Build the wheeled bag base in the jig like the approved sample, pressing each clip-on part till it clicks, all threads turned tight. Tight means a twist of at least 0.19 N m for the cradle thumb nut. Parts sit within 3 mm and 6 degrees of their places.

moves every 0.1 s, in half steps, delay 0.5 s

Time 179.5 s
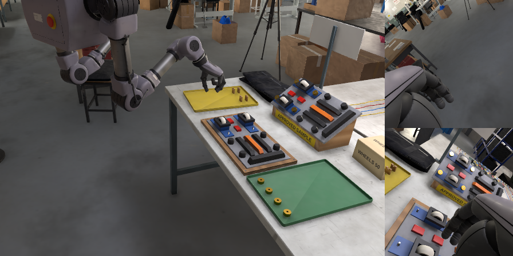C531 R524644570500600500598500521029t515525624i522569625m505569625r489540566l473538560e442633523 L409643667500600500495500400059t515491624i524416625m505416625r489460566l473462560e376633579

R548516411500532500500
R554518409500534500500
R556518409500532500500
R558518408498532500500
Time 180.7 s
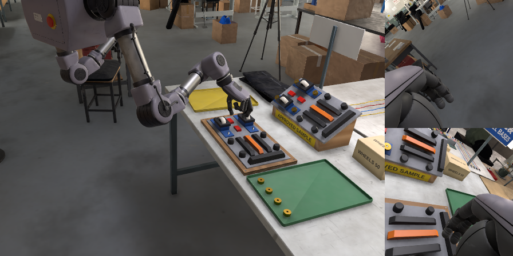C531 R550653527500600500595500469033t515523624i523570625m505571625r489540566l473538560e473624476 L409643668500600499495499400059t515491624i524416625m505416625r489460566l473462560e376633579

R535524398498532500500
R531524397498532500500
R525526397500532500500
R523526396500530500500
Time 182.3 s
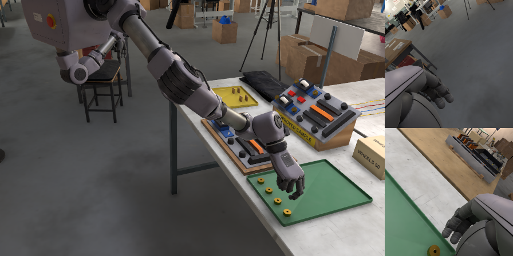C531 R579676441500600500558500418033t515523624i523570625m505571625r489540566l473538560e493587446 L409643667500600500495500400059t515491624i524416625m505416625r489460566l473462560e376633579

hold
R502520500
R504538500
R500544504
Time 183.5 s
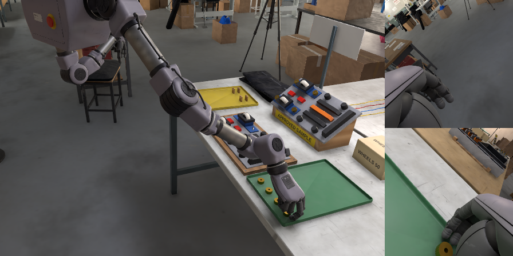C531 R581692438500600500558500418028t515525624i522568625m505568625r489540566l473538560e492605463 L409643667500600500495500400059t515491624i524416625m505416625r489460566l473462560e376633579

Ri500496500
R500498500t500501500i500500499m500498499
R500486500t500509498i500498499m500495499r500500499l500500499
R500470502500498500500t501515497i500497499m500493499r500500497l500500497
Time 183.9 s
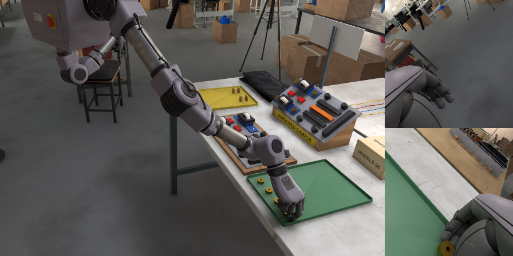C531 R580692438500600500558500418020t515528624i522564625m505563626r489540566l473538560e493606465 L409643667500600500495500400059t515491624i524416625m505416625r489460566l473462560e376633579

R495450514500492500500t501512497
R489438537500486500500t501512497i500495498m500493497r500500497
R480446564500482500500i500494498m500492496r500500497l500500498
R474460585502480502500t501513497i499493498m500491496l500500498
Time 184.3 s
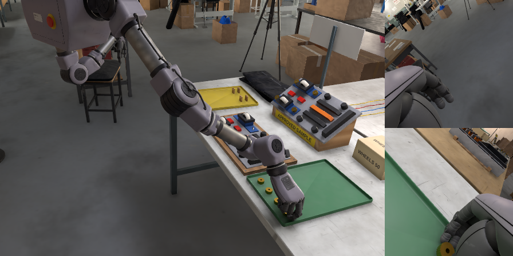C531 R580692438500600500558500418021t515526624i522561625m505562625r489540566l473538560e493606464 L409643667500600500495500400059t515491624i524416625m505416625r489460566l473462560e376633579

R470472595502478502500t501515496m500491496r500500497l500500498
R470478595500478502500t501516495i499493498r500500497l500500498
R471484597500480502500l500501498
R471488597502480500500m500491496r500501497l500501498
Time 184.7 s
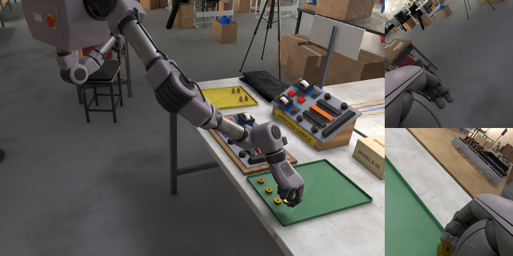C531 R579681443501600499564499423017t515529624i522562625m505561626r489540563l473538557e490596451 L409643667500600499495499400059t515491624i524416625m505416625r489460566l473462560e376633579

R471490599502478500500
R471492599500478502500l500501498
R473494599500480500500r500501499
R471494601502480500500
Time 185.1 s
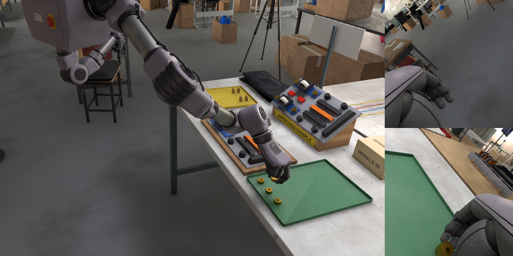C531 R572675463500600499575499434017t515529624i522561625m505561625r489540559l473538554e490587444 L409643667500600500495500400059t515491624i524416625m505416625r489460566l473462560e376633579

R469494599502478500500
R470496595500478500500r500501499l500501499
R471498597500480500500
R471498599500480500500
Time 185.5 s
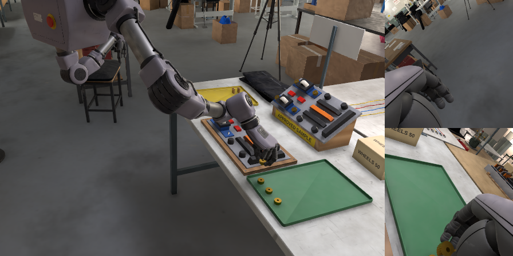C531 R566673484500600500584500446017t515529624i522561625m505561625r488541557l473539552e486594446 L409643667500600500495500400059t515491624i524416625m505416625r489460566l473462560e376633579

R471498599500480500500
R472500595502480500500
R472504595502480502500
R471504597500478500500
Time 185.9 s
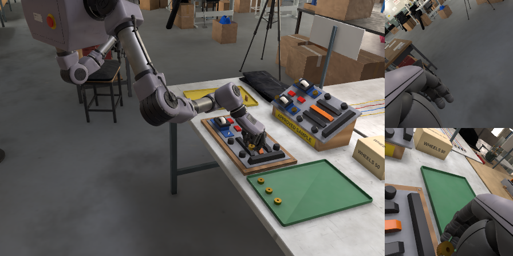C531 R559672505500600500592499460017t515529624i522561625m505561625r488542556l472540551e478610456 L409643667500600500495500400059t515491624i524416625m505416625r489460566l473462560e376633579

R471508599500478500500
R470514595500480500500
R473526583500482500500
R480534564502484500500
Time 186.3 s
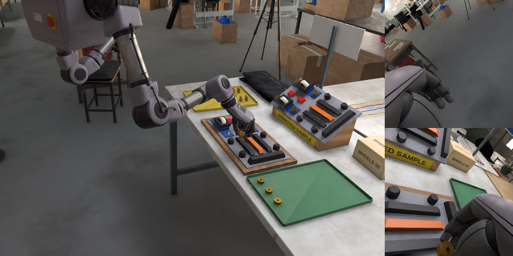C531 R553672526500600500597500474017t515529624i522561625m505561625r488543555l472540551e470624474 L409643667500600500495500400059t515491624i524416625m505416625r489460566l473462560e376633579

R489532535502490500500
R497526510
R500516500
hold
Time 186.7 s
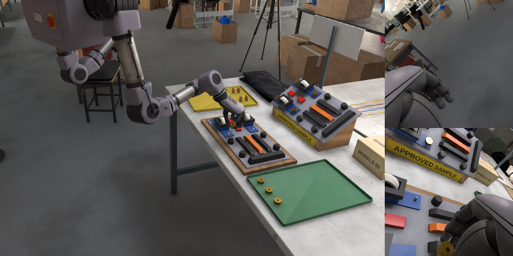C531 R546674547500600500599500489017t515529624i522561625m505561625r488543555l472540551e461632494 L409643667500600500495500400059t515491624i524416625m505416625r489460566l473462560e376633579

hold
hold
Rm500490496
hold
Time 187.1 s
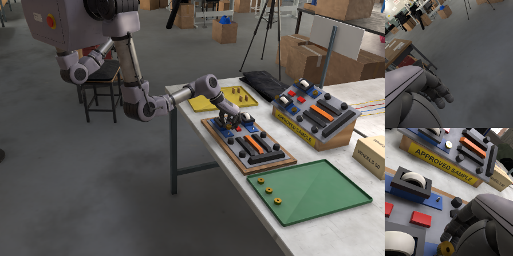C531 R544681554500600500600500495017t515529624i522561625m505561625r488543555l472540551e457633502 L409643667500600500495500400059t515491624i524416625m505416625r489460566l473462560e376633579

R500502500494500501500m500491496
R500506502486500499500
R500508504484500499500
R500510502
R500512500
R500512498
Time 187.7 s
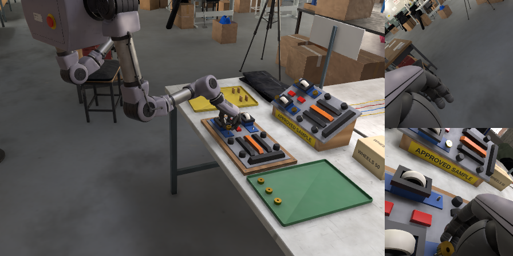C531 R544681554500600500600500495017t515529624i522561625m505561625r488543555l472540551e457633502 L409643667500600500495500400059t515491624i524416625m505416625r489460566l473462560e376633579

R500512500
R500510500
R500510500
R500512500
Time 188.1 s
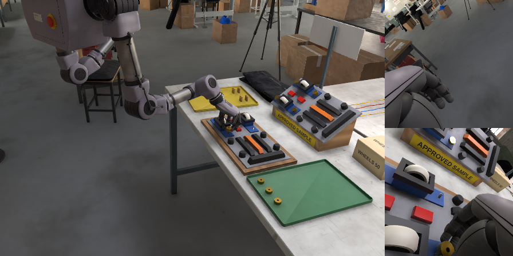C531 R544683554500600491600499495017t515529624i522561625m505561625r488543555l472540551e457633506 L409643668500600500495500400059t515491624i524416625m505416625r489460566l473462560e376633579

R500512500
R498508500
R500500500
hold
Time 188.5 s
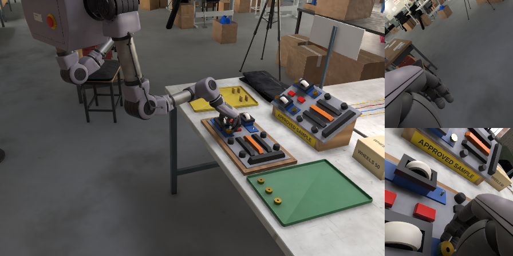C531 R544685554500600492600499495017t515529624i522561625m505561625r488543555l472540551e457633506 L409643667500600500495500400059t515491624i524416625m505416625r489460566l473462560e376633579

hold
hold
hold
R504500500t501512497i500495499m500494498
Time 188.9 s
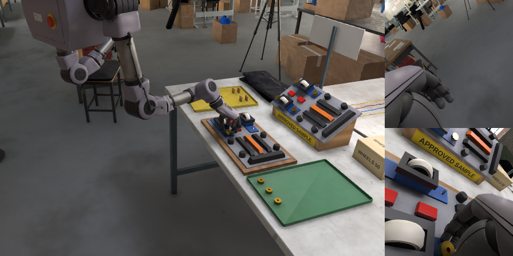C531 R544687554501600492600499495017t515529624i522561625m505561625r488543555l472540551e457633506 L410643667500600500495500400059t515491624i524416625m505416625r489460566l473462560e376633579

R506498499500498500500t500503499i500499499m500498499
R508498497504492500500t500500499i500501500m500501500
R510498497510486501500t500500499
R512496497512482501500t500501499i500502500m500502500
R512496497512482499500t500502500i500502500m500502500
R514496505508488499500t499501500i500504500m500504500
R517498512t499500500i501508501m500509501r500499503l500499503
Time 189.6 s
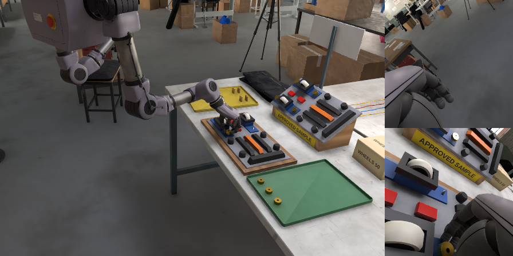C531 R545686554500600492600499496018t515528624i522561625m505560625r488543555l472540551e457633506 L409643667500600500495500400059t515491624i524416625m505416625r489460566l473462560e376633579

R524498518i501508501r500499505l500499504
R530498515m500506500r500500506l500499504
R531498505t501508499r500499506l500499505
R530498495t499512499r500499505l500499504
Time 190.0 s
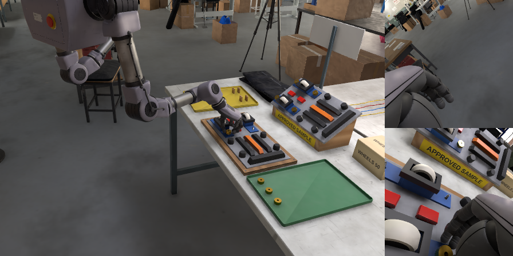C531 R546686554500600499600500507026t516521624i522562625m505562625r488543555l472540551e459633500 L409643668500600500495500400059t515491624i524416625m505416625r489460566l473462560e376633579

R523498484t497514499r500498504l500499504
R516498476t495514498
R503500470t493510498
R491500471t492503499r500500501
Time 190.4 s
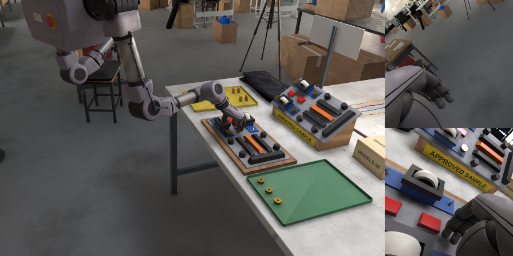C531 R550686557500600501600500509044t515512625i523570625m505570626r488542560l472539554e462632503 L409643668500600500495500400059t515491624i524416625m505416625r489460566l473462560e376633579

R478502480t495498500
R473502490t497495501
R474504496t499491502
R474504502t500489502
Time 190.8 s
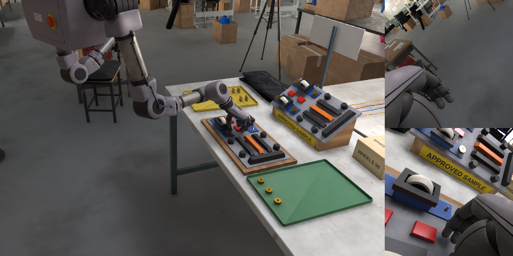C531 R554686556500600501600500509031t520525624i523571626m505571625r489540565l473538559e465632502 L409643668500600500495500400059t515491624i524416625m505416625r489460566l473462560e376633579

R479502514t502487503
R486502521t504488502
R500500526t505492501
R512498525t505497500
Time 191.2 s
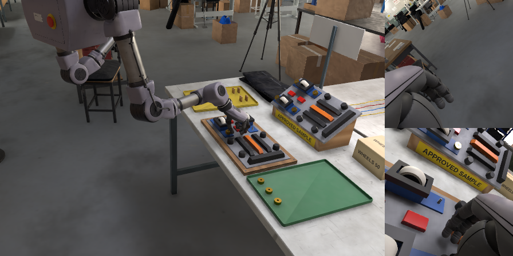C531 R551686551500600500600499509024t512532622i523571626m505571625r489540566l473538559e463632497 L410643667500600500495500400059t515491624i524416625m505416625r489460566l473462560e376633579

R520498518t504501500
R525498514t504505500
R529498505t503508500
R528498495t501512500
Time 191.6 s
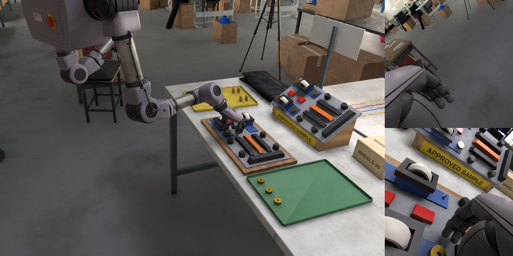C531 R547686553500600500600500509038t511519625i523571626m505571625r489540566l473538559e459633498 L409643667500600500495500400059t515491624i524416625m505416625r489460566l473462560e376633579

R523498486t498514499
R514500477t496514499
R503500472t494511498
R491502469
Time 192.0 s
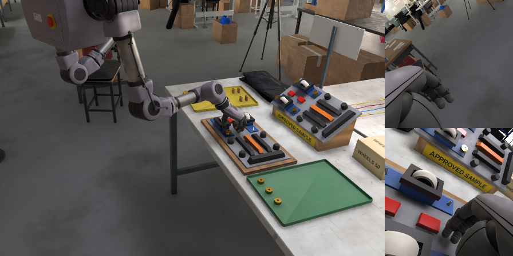C531 R550686557500600500600500509047t516510625i523571626m505571625r489540566l473538559e462632503 L409643667500600500495500400059t515491624i524416625m505416625r489460566l473462560e376633579

R480502474t492500499
R472504484t493495501
R471504495t494491502
R472504503t496486503
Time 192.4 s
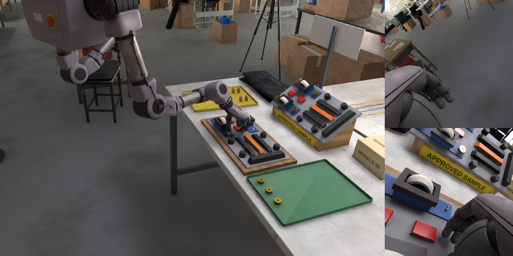C531 R554686556500600501600500509036t523521625i523571626m505571625r489540566l473538559e465632502 L409643668500600500495500400059t515491624i524416625m505416625r489460566l473462560e376633579

R475506512t499484503
R482506518t502483503
R490504517t505487502
Rt506493501
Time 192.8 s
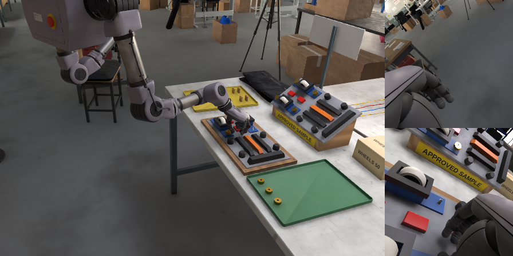C531 R551686551501600501600499509022t514534621i523571626m505571625r489540566l473538559e463632497 L410643667500600500495500400059t515491624i524416625m505416625r489460566l473462560e376633579

R502498500t504500500
Rt502506499
Rt501508499
hold
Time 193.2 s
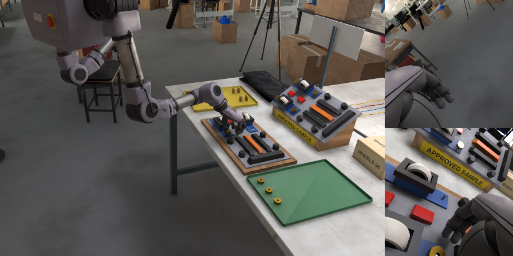C531 R547686552500600500600500509037t509520624i523571626m505571625r489540566l473538559e459633498 L409644667500600500495500400059t515491624i524416625m505416625r489460566l473462560e376633579

R503500506t500507500
R509500515t500507500
R516500519t501508499
R524500518t502509499
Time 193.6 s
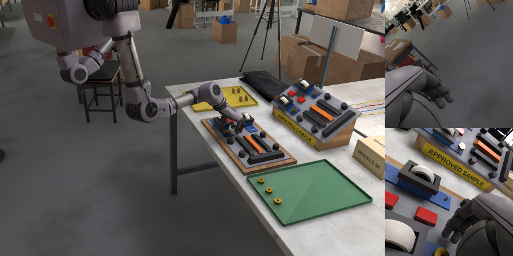C531 R547686554500600500600500509041t515515625i523571626m505571625r489540566l473538559e459633499 L409643667500600500495500400059t515491624i524416625m505416625r489460566l473462560e376633579

R531500511t503512499
R532500499t502515498
R527498488t500516498
R516500480t497511498
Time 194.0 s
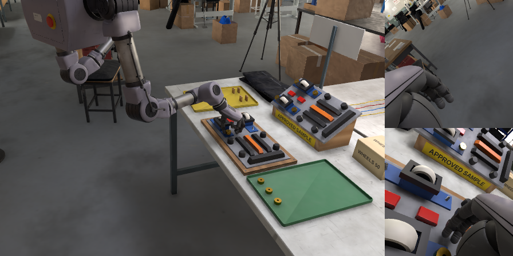C531 R547687555500600500600500509039t513517625i523571626m505571625r489540566l473538559e460633500 L409643667500600500495500400059t515491624i524416625m505416625r489460566l473462560e376633579

R504502478t496505499
R494502478500498500500t498499500
R484500481t499493501
R476502484t499490502
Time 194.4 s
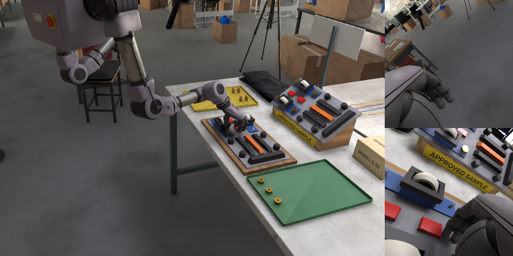C531 R552687558500600501600500509036t518520625i523571626m505571625r489540566l473538559e464632504 L409643668500600500495500400059t515491624i524416625m505416625r489460566l473462560e376633579

R473504490t499488502
R470504499t499485503
R471506509t500482503
R478506520t502481503
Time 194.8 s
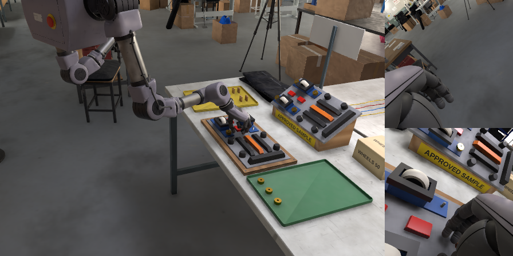C531 R553687553500600501600500510024t516533623i523571626m505571625r489540566l473538559e465632500 L410643667500600500495500400059t515491624i524416625m505416625r489460566l473462560e376633579

R490502527t504487501
R506498526t503494500
R516500519t501504500
R521502514t500508499
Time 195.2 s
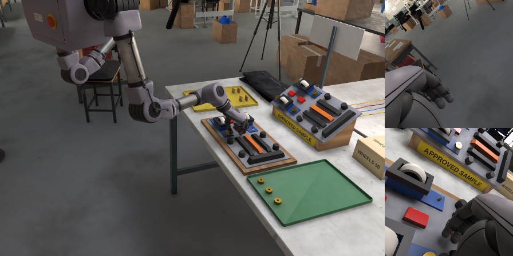C531 R550686551501600500599499510024t513532622i523571626m505571625r489540566l473538559e461632496 L410643667500600499495499400059t515491624i524416625m505416625r489460566l473462560e376633579

R525498508t500512499
R528498499t500514499
R527498490t499516498
R520498480t497516498
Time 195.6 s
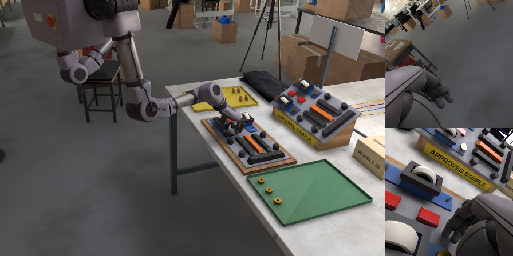C531 R547687555500600500599500510043t515513625i523571626m505571625r489540566l473538559e460633500 L409643668500600500495500400059t515491624i524416625m505416625r489460566l473462560e376633579

R508500473t494512498
R495500470t493506499
R484502477t495500500
R476502484t497496501
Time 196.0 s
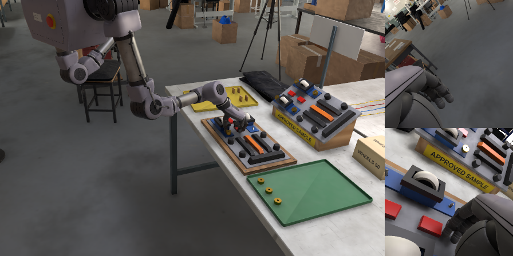C531 R551687557500600501600500510043t518513625i523571626m505571625r489540566l473538559e463632503 L409643668500600500495500400059t515491624i524416625m505416625r489460566l473462560e376633579

R473502490t498492501
R472504499t499489502
R475504508t501486503
R480504520t503485503
